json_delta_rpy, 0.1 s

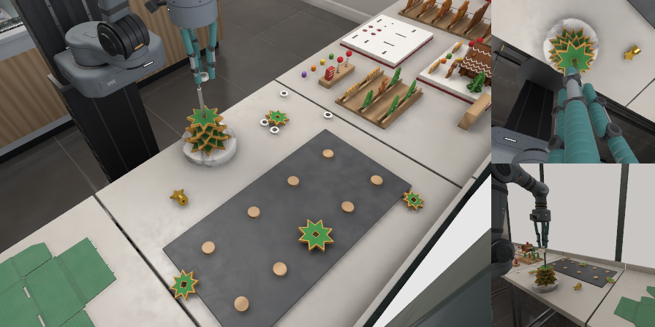R 477 92 250, 0 0 -100, 97 -25 0, 25. Base. Camera 1048 -295 725, -48 42 -77, 69 72 -3

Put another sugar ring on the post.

{"arm": {"position": {"x": -0.5, "y": -3.4, "z": -1.9}, "grip": 0.15}}
